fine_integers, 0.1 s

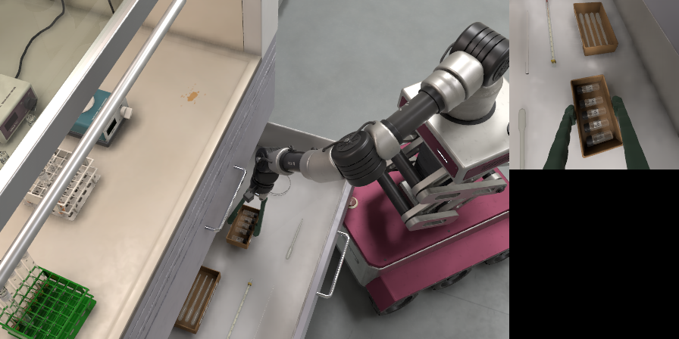R 650 -88 58, 43 17 -88, 66 -73 18, 71. Camera 953 710 1673, -22 -50 -84, -91 41 -1
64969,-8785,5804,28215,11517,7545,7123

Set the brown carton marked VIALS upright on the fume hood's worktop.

63891,-9257,8066,28260,11544,7484,6768
